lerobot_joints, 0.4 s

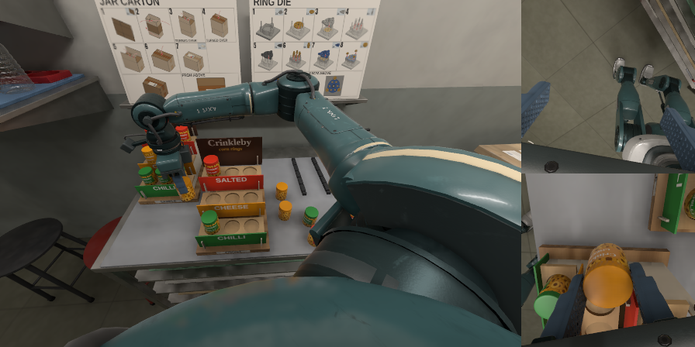R joints 96 33 -96 92 -86 87 -7, 495 -135 194, 1 0 -100, 91 -42 1, 43. L joints 3 125 26 122 -45 92 -140, 296 294 394, 0 0 -100, 0 -100 0, 110. Torso joints 465. Base. Head -43 42. Camera 90 -57 549, 54 -51 -68, -69 -73 0
{"right_j1.pos": 96.0, "right_j2.pos": 32.9, "right_j3.pos": -96.2, "right_j4.pos": 92.0, "right_j5.pos": -85.6, "right_j6.pos": 86.6, "right_j7.pos": -6.6, "right_grip.pos": 39, "left_j1.pos": 2.9, "left_j2.pos": 125.3, "left_j3.pos": 25.9, "left_j4.pos": 122.1, "left_j5.pos": -45.3, "left_j6.pos": 92.0, "left_j7.pos": -139.6, "left_grip.pos": 100, "t1.pos": 465.4, "forward.pos": 0.0, "left.pos": 0.0, "turn_left.pos": 0.0, "pan.pos": -43.4, "tilt.pos": 42.5}

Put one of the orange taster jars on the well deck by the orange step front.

{"right_j1.pos": 98.8, "right_j2.pos": 41.2, "right_j3.pos": -92.3, "right_j4.pos": 101.9, "right_j5.pos": -82.8, "right_j6.pos": 91.9, "right_j7.pos": -41.1, "right_grip.pos": 35, "left_j1.pos": 2.9, "left_j2.pos": 125.3, "left_j3.pos": 26.0, "left_j4.pos": 122.1, "left_j5.pos": -45.3, "left_j6.pos": 91.9, "left_j7.pos": -139.5, "left_grip.pos": 100, "t1.pos": 465.4, "forward.pos": 0.1, "left.pos": 0.0, "turn_left.pos": 0.0, "pan.pos": -43.4, "tilt.pos": 42.5}
